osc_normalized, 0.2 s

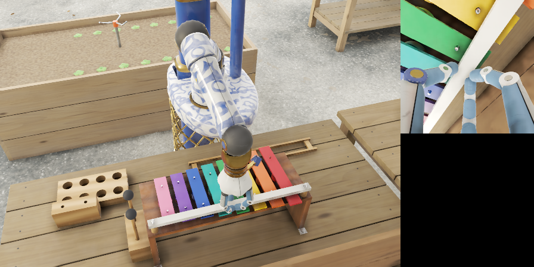R 595 -86 207, 0 0 -100, 100 -1 0, 14, tips 0 -23 146, 7 9 141, -6 9 141. Base. Camera 1171 -316 1040, -72 18 -67, 26 96 -3

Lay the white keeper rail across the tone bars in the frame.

[0.000, 0.001, -0.009, 0.000, 0.000, 0.000, 1.00, 0.000, -0.125, 0.056, 0.038, 0.063, 0.037, -0.038, 0.075, 0.038, 0.000, 0.000, 0.000]
